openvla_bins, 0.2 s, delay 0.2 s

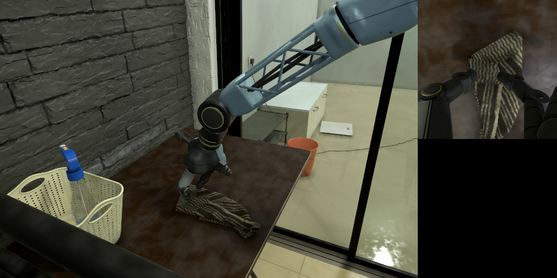R -43 141 868, -24 75 61, 63 -36 69, 34, tips 0 -30 176, 30 125 157, 0 27 178, -30 125 157. Camera 1299, -5 -90 -43

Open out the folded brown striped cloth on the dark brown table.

128 128 128 128 128 128 57 128 128 128 128 128 128 128 128 128 128 128 128
